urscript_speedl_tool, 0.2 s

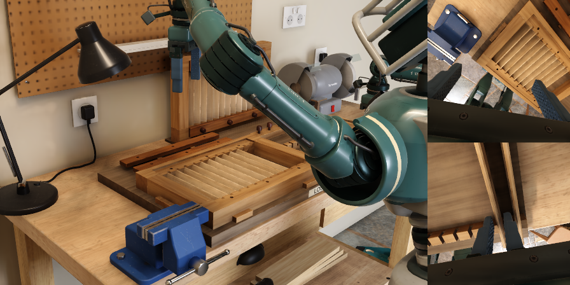R 525 544 1572, 0 100 0, 72 0 70, 17. L -54 274 1099, 0 100 0, 28 0 96, 110. Base. Camera 621, 1 36 93, 100 -2 0

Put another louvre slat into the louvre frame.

speedl(in_tool([0.000, -0.001, 0.002, 0.00, 0.00, 0.00]), a=5) # right
rq_move(255) # right
speedl(in_tool([0.000, 0.000, 0.000, 0.00, 0.00, 0.00]), a=5) # left
rq_move(0) # left
set_base([0.000, 0.000, 0.00])
